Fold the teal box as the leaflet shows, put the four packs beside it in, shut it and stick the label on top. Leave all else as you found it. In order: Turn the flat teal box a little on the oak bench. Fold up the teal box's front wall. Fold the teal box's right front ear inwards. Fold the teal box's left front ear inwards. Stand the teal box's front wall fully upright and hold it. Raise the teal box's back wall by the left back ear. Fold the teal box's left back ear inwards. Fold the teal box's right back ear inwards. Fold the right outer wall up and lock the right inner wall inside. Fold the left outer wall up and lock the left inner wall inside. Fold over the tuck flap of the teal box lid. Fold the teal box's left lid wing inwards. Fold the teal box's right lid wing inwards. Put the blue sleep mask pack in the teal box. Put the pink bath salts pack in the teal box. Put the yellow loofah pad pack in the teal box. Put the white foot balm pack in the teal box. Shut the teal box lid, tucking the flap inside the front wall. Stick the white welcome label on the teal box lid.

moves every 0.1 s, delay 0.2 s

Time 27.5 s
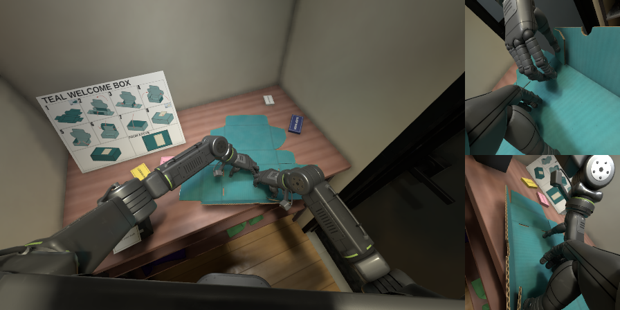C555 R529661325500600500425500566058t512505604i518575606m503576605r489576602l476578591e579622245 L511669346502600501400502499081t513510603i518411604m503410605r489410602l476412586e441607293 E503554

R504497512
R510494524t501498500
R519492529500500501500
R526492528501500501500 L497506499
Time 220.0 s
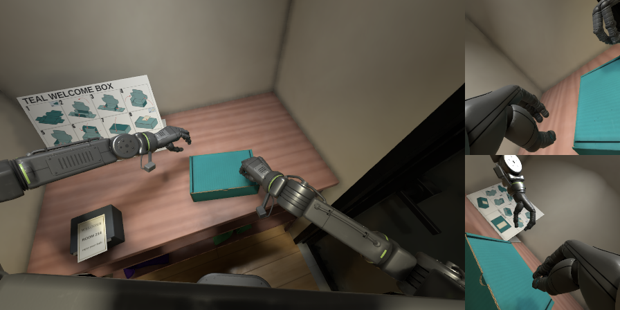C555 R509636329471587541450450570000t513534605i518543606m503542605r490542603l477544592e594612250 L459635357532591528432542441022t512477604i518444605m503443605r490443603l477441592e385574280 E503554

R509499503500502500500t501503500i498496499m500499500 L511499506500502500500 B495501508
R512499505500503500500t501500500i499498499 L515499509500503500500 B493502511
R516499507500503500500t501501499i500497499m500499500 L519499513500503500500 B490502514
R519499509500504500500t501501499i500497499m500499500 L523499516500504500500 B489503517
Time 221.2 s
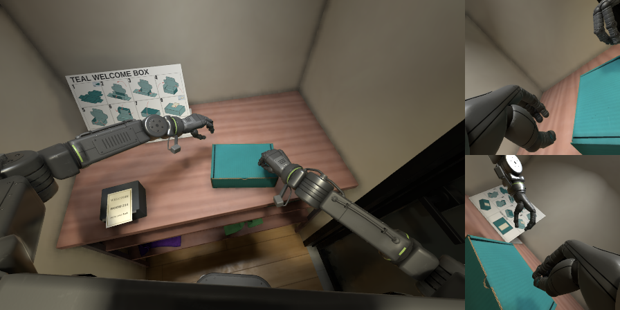C555 R526636337475587544458450576000t512536604i518543606m503541605r490542603l477544592e601608248 L480635370535591523425542449022t512477604i518444605m503443605r490443603l477441592e402582295 E503554

R522500507500504500500 L526499514500504500500 B489502517
R518500506500504500500 L522499511500503500500 B491502514
R515500504t500502499 L519499508500502500500 B493502511
R511500503500502499500 L514499506501502500500 B495501507
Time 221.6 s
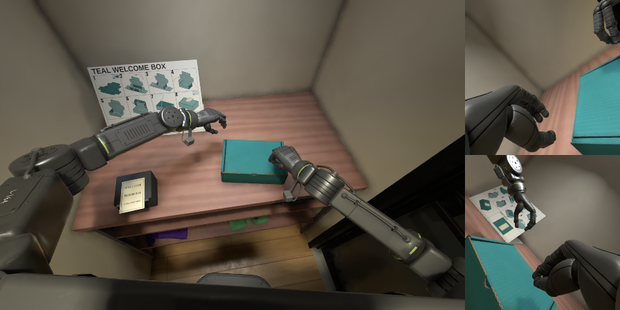C555 R535636340478587545463450578000t512536604i518543606m503541605r490542603l477544592e604606247 L490635376537591521422542454022t512477604i518444605m503443605r490443603l477441592e413585300 E503554

R507499502 L508499504 B497501504
hold
hold
hold
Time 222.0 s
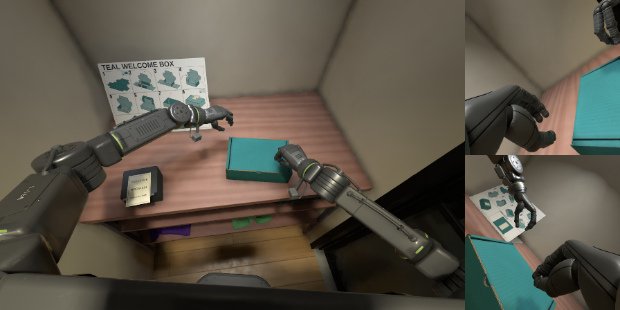C555 R539636342479587545464450579000t512536603i518543606m503541605r490542603l477544592e605604246 L496635379537590521421543456022t512477604i518444605m503443605r490443603l477441592e419586303 E503554

L500499499
hold
hold
hold
hold
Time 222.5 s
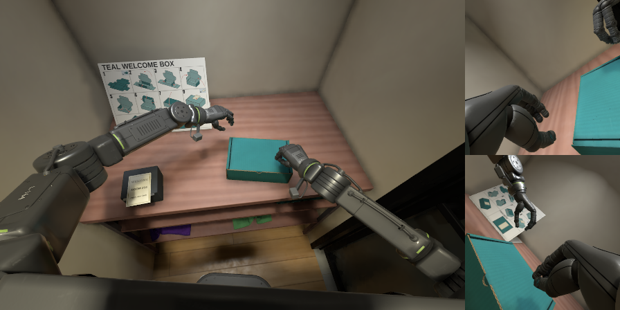C555 R539636341480587545464450579000t512536603i518543606m503541605r490542603l477544592e605604246 L496635379537590521421543456022t512477604i518444605m503443605r490443603l477441592e419586303 E503554

Le505512495
Le509521491
Le512527488
Le515527487
Le519527487
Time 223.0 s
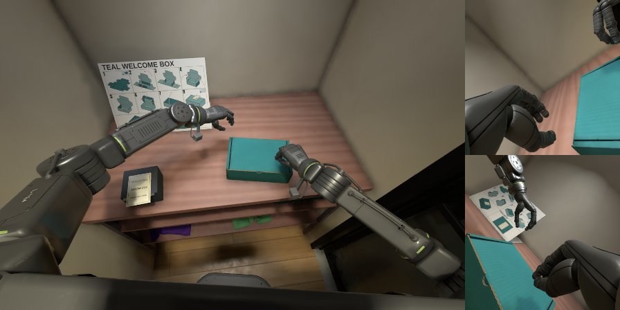C555 R539636341480587545464450579000t512536603i518543606m503541605r490542603l477544592e605604246 L496635379537590521421543456022t512477604i518444605m503443605r490443603l477441592e420589301 E503554

Le522527487
Le525525487
Le528524488
Le525518491
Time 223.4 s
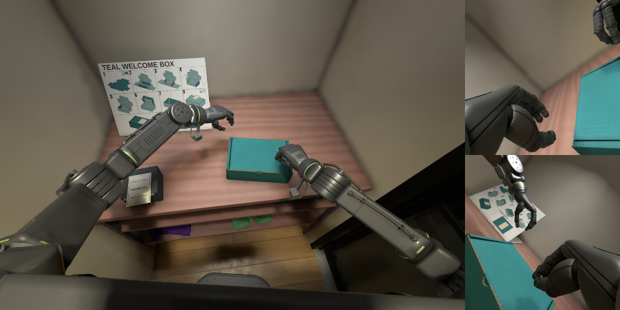C555 R539636342480587545464450579000t512536603i518543606m503541605r490542603l477544592e605604246 L496635379537590521421543456022t512477604i518444605m503443605r490443603l477441592e426599296 E503554

hold
hold
hold
hold
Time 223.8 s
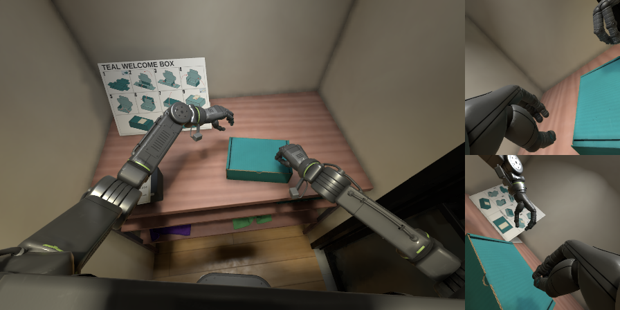C555 R539636342480587545464450579000t512536603i518543606m503541605r490542603l477544592e605604246 L496635379537590521421543456022t512478604i518444605m503443605r490443603l477441592e433605293 E503554

L490500483504493499500
L481502466507487497500
L475502453510482495500
L474501449511481495500e474533429
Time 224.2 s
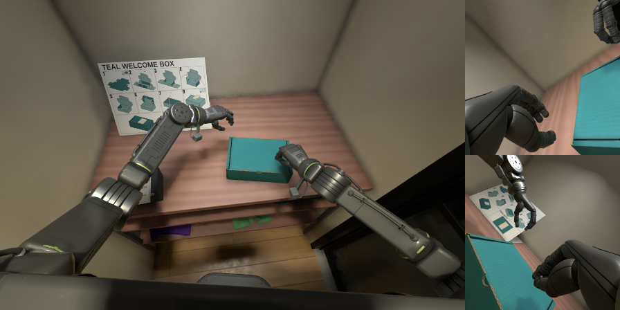C555 R539636341480587545464450579000t512536603i518543606m503541605r490542603l477544592e605604246 L495635378537590522422543455022t512477604i518444605m503443605r490443603l477441592e432607291 E503554

L474501449511480495500e485530425
L474502450511480495500e496526422
L475502450511480495500e506522419
L474502450511481495500e515517418
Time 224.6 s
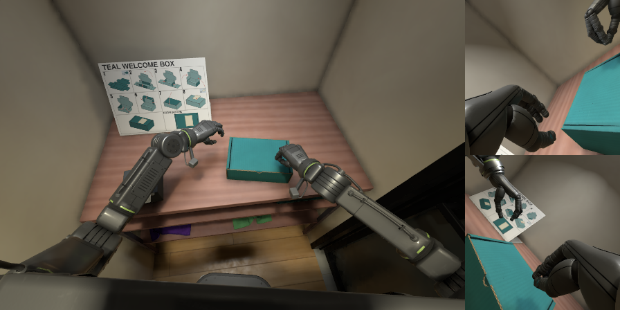C555 R540636342480587545464450579000t512536603i518543606m503541605r490542603l477544592e605604246 L487636363534585541436553445022t512478604i518444605m503443605r490443603l477441592e422619268 E503554

L473503450511480495500e521510418
L473503451511480495500e525503420
L474503451511480495500
L474503451511480496500
